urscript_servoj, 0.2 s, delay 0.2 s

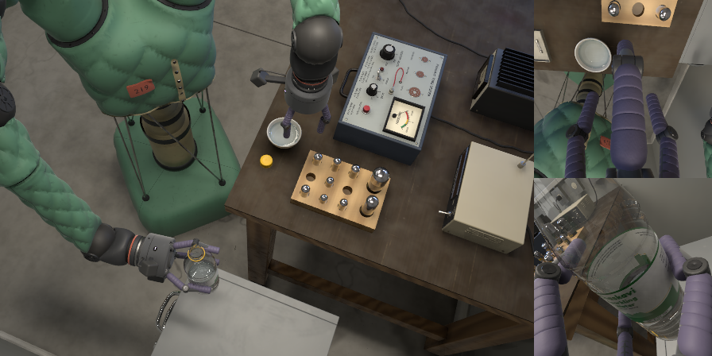R joints 17 58 30 67 101 64 11, 672 -41 874, 57 82 -6, 82 -57 4, 81. L joints 1 15 20 97 -26 51 93, 503 227 1019, 0 0 -100, 97 -22 0, 67. Torso joints 253. Camera 924 -60 1817, -38 19 -90, 40 92 3
servoj([0.2887, 1.0155, 0.5320, 1.1763, 1.7592, 1.1130, 0.1857]) # right
rq_move(52) # right
servoj([0.0163, 0.2562, 0.3484, 1.6947, -0.4596, 0.8879, 1.6301]) # left
rq_move(87) # left
set_torso([0.253])

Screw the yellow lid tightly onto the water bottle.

servoj([0.3670, 1.3806, 0.4325, 0.8841, 1.6824, 1.1411, 0.2539]) # right
rq_move(76) # right
servoj([0.0002, 0.3111, 0.5053, 1.7279, -0.5776, 0.6839, 2.1285]) # left
